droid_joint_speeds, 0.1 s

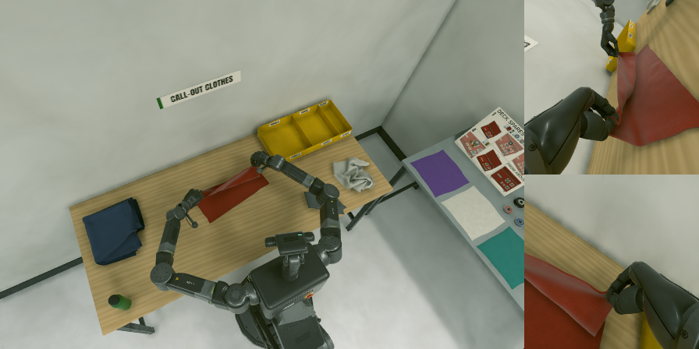R joints 68 36 -59 77 53 -52 31, 673 -175 99, 15 22 -96, 97 15 18, 0, tips 15 48 121, 16 56 125, 4 55 124, -13 51 122, -27 53 109. L joints 83 50 -91 81 127 -30 -70, 618 183 97, 40 -20 -89, -30 89 -34, 0, tips 12 -49 120, 21 -54 125, 4 -56 125, -13 -50 122, -28 -52 110. Torso joints 258. Base. Camera -142 262 1736, 40 -24 -88, -46 -89 4

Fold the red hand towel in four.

[0.09, -0.14, 0.01, -0.26, 0.08, -0.02, -0.10, 1.00, 0.000, 0.000, 0.000, 0.000, 0.000, 0.000, 0.000, 0.000, 0.000, 0.000, 0.000, 0.000, 0.000, 0.000, 0.000, 0.04, -0.06, -0.03, -0.06, -0.09, 0.09, 0.05, 1.00, 0.000, 0.000, 0.000, 0.000, 0.000, 0.000, 0.000, 0.000, 0.000, 0.000, 0.000, 0.000, 0.000, 0.000, 0.000, 0.000, 0.000, 0.000, 0.00]
